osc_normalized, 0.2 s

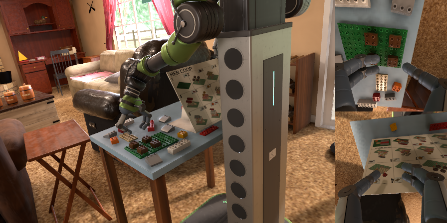R 217 -281 291, 0 0 -100, 0 100 0, 43, tips 0 -31 145, 12 29 147, -12 29 147. L 230 281 86, 1 -4 -100, 6 100 -4, 41, tips 0 29 130, 12 -28 131, -12 -29 131. Base. Camera -550 734 462, 74 -59 -33, -65 -75 -13

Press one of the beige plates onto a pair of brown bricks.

[-0.003, -0.001, 0.000, 0.000, 0.000, 0.000, 0.31, 0.000, 0.000, 0.000, 0.000, 0.000, 0.000, 0.000, 0.000, 0.000, 0.300, -0.079, 0.022, 0.030, -0.002, 0.015, 0.35, 0.000, 0.000, 0.000, 0.000, 0.000, 0.000, 0.000, 0.000, 0.000, 0.000, 0.000, 0.000]
